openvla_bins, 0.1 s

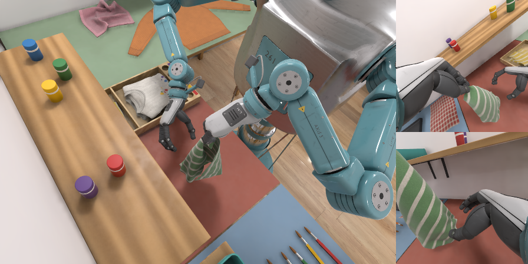R -49 31 773, 41 88 25, -79 48 -39, 60, tips 15 9 124, 21 84 126, 4 84 125. L 32 8 585, -21 38 90, 83 -43 37, 0, tips 16 -39 125, 22 -49 125, 6 -46 125. Base. Camera 866, 11 -51 -85

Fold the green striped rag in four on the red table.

128 128 128 128 128 128 161 128 128 128 128 128 128 128 128 128 128 128 128 128 128 128 0 128 128 128 128 128 128 128 128 128 128 128 128
